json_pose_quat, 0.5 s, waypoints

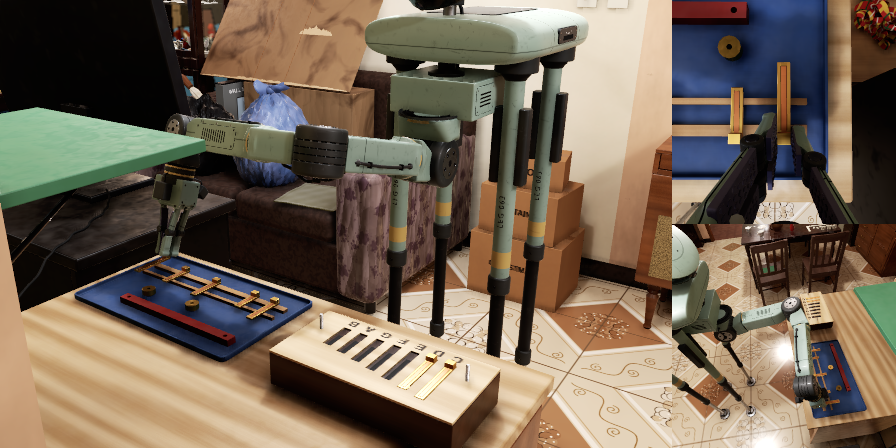R 644 -390 56, 35 0 -94, 0 -100 0, 13. Base. Camera 1513 684 612, -76 -55 -35, -59 81 0
{"arm": {"position": [0.644, -0.390, 0.056], "rotation": [0.000, -0.984, -0.001, -0.177], "gripper": 0.013}, "base": [0.000, 0.000, 0.000]}

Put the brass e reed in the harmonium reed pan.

{"arm": {"position": [0.668, -0.196, 0.103], "rotation": [0.010, -0.983, 0.001, -0.183], "gripper": 0.000}}
